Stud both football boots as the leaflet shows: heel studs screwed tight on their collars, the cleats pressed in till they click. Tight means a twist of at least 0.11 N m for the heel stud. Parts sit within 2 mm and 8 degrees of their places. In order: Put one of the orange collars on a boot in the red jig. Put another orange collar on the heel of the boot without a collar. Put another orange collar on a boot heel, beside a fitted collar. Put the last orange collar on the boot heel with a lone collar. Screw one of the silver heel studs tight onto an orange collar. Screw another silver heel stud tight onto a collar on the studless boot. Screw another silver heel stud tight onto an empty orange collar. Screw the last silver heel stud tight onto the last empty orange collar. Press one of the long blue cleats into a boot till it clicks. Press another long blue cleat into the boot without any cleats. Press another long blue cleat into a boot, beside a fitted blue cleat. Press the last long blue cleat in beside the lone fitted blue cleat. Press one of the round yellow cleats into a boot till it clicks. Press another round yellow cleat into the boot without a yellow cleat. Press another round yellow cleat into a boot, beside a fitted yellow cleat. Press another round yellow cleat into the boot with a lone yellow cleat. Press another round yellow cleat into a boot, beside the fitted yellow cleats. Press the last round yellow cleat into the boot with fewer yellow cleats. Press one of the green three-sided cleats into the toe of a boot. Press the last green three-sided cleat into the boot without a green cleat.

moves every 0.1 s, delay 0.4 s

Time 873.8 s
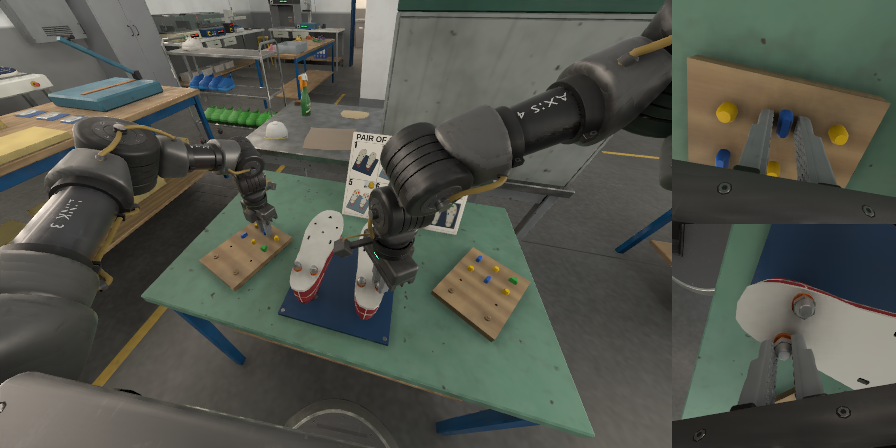C545 R520610314500600500484500599015e574510308 L436645385500600500581500441021e407548338

R500500499500566500500e502505502
R500500499500565500500
R500500499500566500500
R499500499500565500500
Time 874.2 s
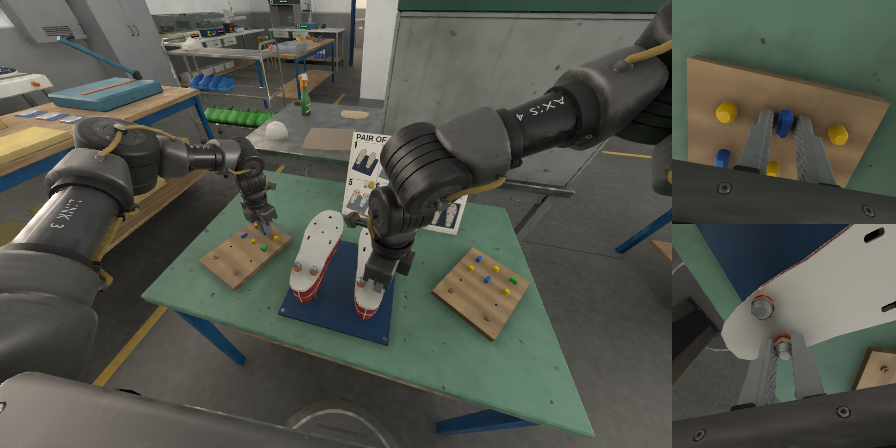C545 R520610314500600500566500575015e575512309 L436645385500600500581500441021e407548338

R499500499500566500500e501504502
R499500499500565500500
R499500499500566500500
R499500499500565500500
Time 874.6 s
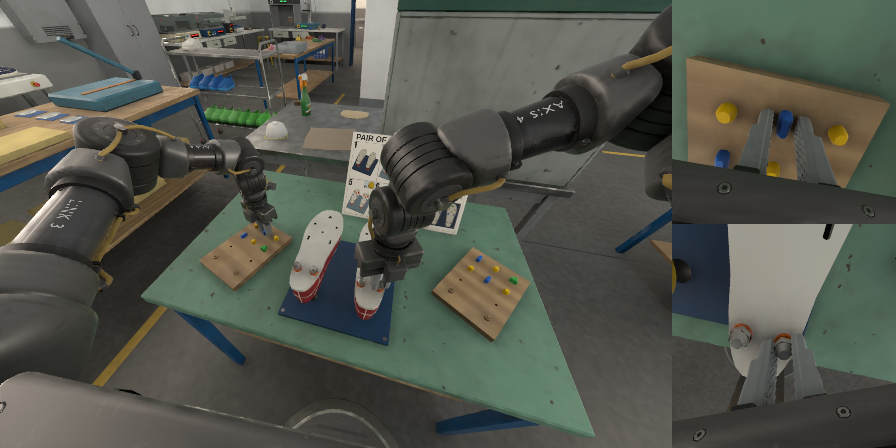C545 R520610314500600500600500498015e576514310 L436645385500600500581500441021e407548338

R499500499500566500500e501505502
R499500499500566500500
R499500500500566500500
R499500500500565501500e502505502
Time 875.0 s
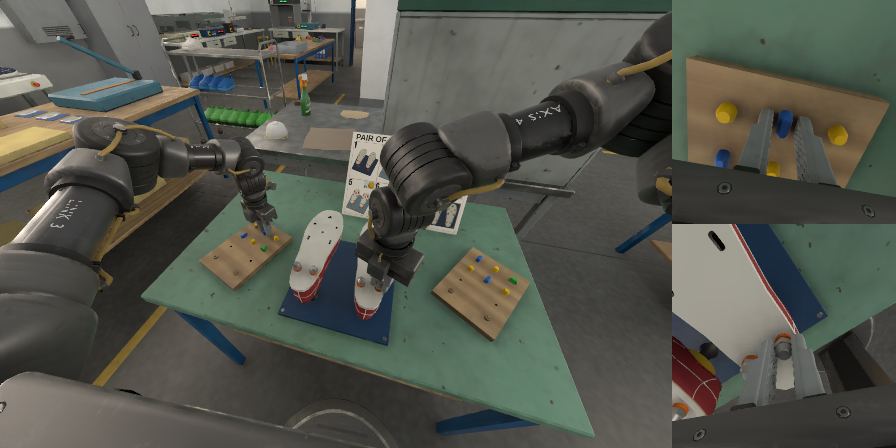C545 R520610314500600500563500422015e577516311 L436645385500600500581500441021e407548338

R499500500500566501500
R499500500500562500500
R499500500500542500500
R499500500500519501500
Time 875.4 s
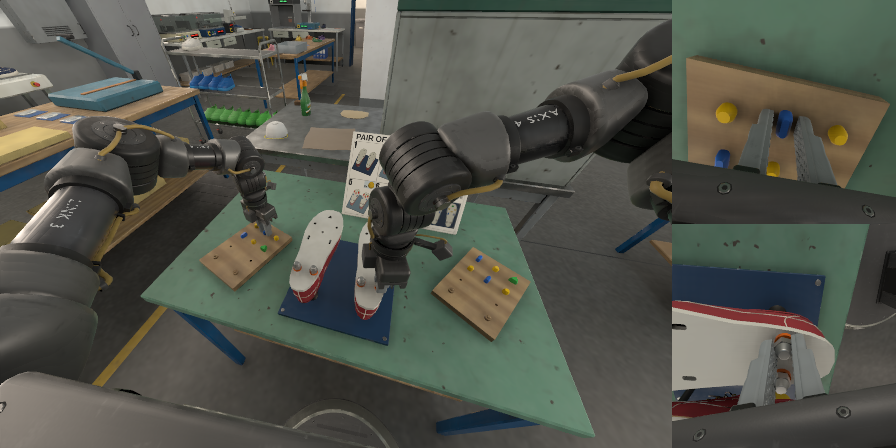C545 R520610314501600500481500402015e577518312 L436645385500600500581500441021e407548338

hold
hold
hold
R499500500500499500510
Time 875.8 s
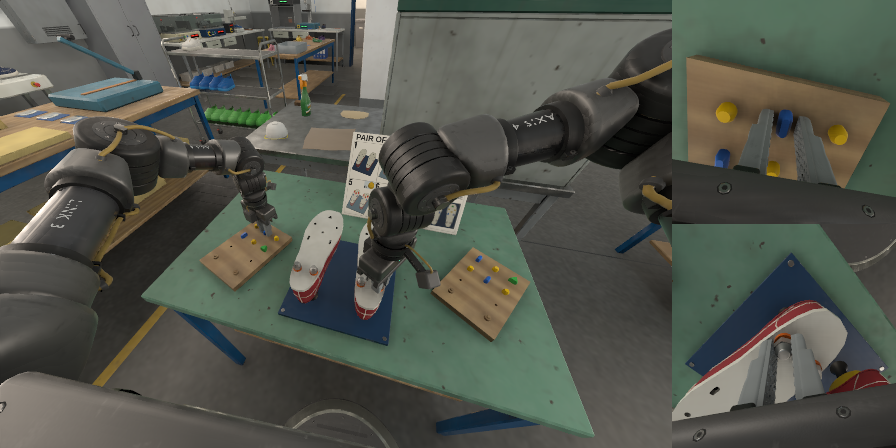C545 R520610314500600500423500436015e577520313 L436645385500600500581500441021e407548338

R499500500500499500509
hold
hold
R501500500500487500500
